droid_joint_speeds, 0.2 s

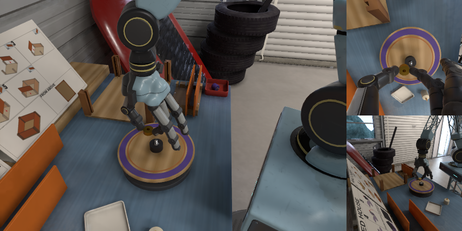R joints 29 16 47 135 -21 35 -153, 483 99 957, 1 0 -100, -99 -12 -1, 24, tips 0 -25 175, 30 98 175, 0 23 178, -30 98 175. Torso joints 474. Camera 188 466 1383, 39 -67 -64, -86 -51 0

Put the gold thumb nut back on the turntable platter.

[0.15, 0.02, 0.17, 0.19, -0.19, -0.15, -0.58, 0.94, 0.000, 0.000, 0.000, 0.000, -0.019, 0.011, 0.000, 0.000, 0.000, 0.000, -0.011, 0.003, 0.001]
